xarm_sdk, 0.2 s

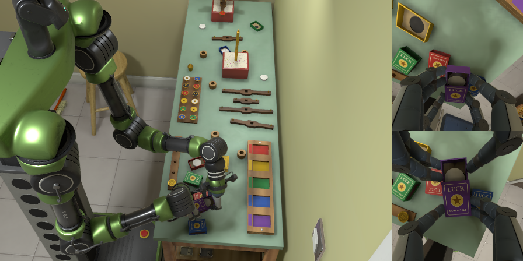R 404 -25 830, 25 17 -95, 43 -90 -5, 43, tips 0 -30 145, 12 30 147, -12 30 146. L 468 4 837, -15 0 -99, 42 -91 -6, 38, tips 0 28 145, 12 -28 147, -12 -28 147. Base. Camera 477 -828 2259, -5 63 -77, 100 7 0
right.set_servo_cartesian([403.8, -25.1, 829.8, -177.0, -17.6, 24.4])
right.set_gripper_position(292)
right.move_thumb(0.0, -30.2, 145.1)
right.move_index(11.5, 30.2, 146.6)
right.move_middle(-11.5, 30.0, 146.4)
left.set_servo_cartesian([468.5, 4.3, 837.2, -176.6, 7.7, 25.3])
left.set_gripper_position(259)
left.move_thumb(0.0, 28.0, 145.1)
left.move_index(11.5, -27.5, 146.7)
left.move_middle(-11.5, -27.5, 146.7)
base.move(0.0, 0.0, 0.0)

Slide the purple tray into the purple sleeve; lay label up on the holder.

right.set_servo_cartesian([405.6, -23.2, 829.0, -178.7, -13.9, 24.9])
right.set_gripper_position(192)
right.move_thumb(0.0, -21.4, 142.7)
right.move_index(11.5, 22.9, 145.4)
right.move_middle(-11.5, 22.4, 145.4)
left.set_servo_cartesian([469.2, 5.5, 831.5, -178.4, 11.8, 25.0])
left.set_gripper_position(158)
left.move_thumb(0.0, 18.7, 142.8)
left.move_index(11.5, -18.8, 144.8)
left.move_middle(-11.5, -18.9, 144.7)
base.move(0.0, -0.1, 0.0)
